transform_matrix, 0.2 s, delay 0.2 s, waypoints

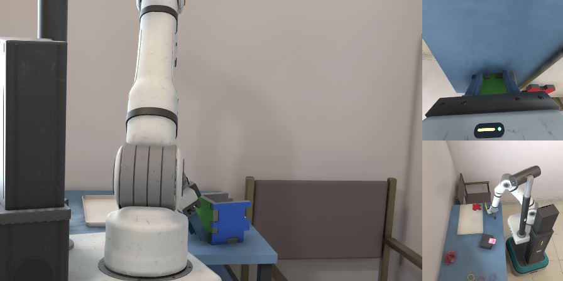R 310 338 801, 49 1 -87, -2 100 0, 45. Base. Camera -352 -1114 1278, 42 89 -16, 91 -42 5
matrix: -0.870 -0.023 0.493 0.310 -0.022 1.000 0.007 0.338 -0.493 -0.005 -0.870 0.801; gripper: 0.045
base: 0.000 0.000 0.000

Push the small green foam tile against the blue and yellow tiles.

matrix: -0.869 -0.022 0.494 0.308 -0.021 1.000 0.007 0.338 -0.494 -0.004 -0.869 0.803; gripper: 0.085
